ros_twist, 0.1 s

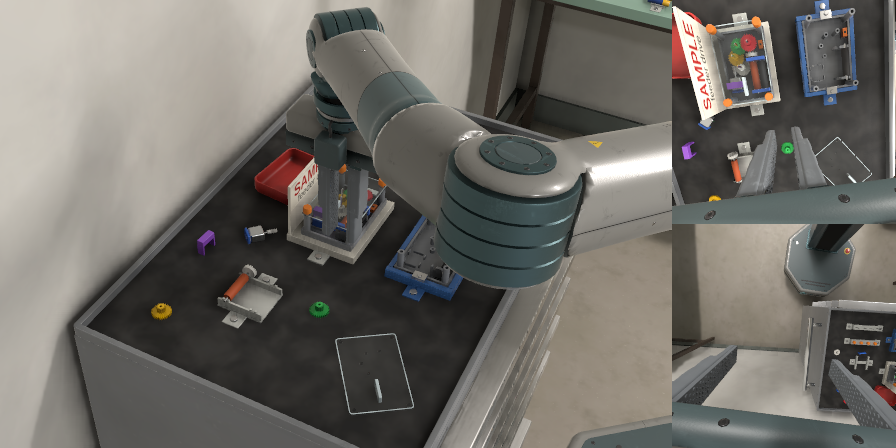R 472 -223 416, 0 0 -100, 0 100 0, 128. L 553 404 100, -1 -1 -100, -100 -8 1, 22. Base. Camera 121 1153 858, 38 -65 -66, -85 -53 3

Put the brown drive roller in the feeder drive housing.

right_twist: {linear: {x: 0.000, y: 0.000, z: 0.000}, angular: {x: 0.00, y: 0.00, z: 0.00}}
right_gripper: {position: 0.128}
left_twist: {linear: {x: 0.192, y: 0.171, z: -0.018}, angular: {x: 0.00, y: 0.00, z: 0.00}}
left_gripper: {position: 0.022}
cmd_vel: {linear: {x: 0.000, y: 0.000}, angular: {z: 0.00}}
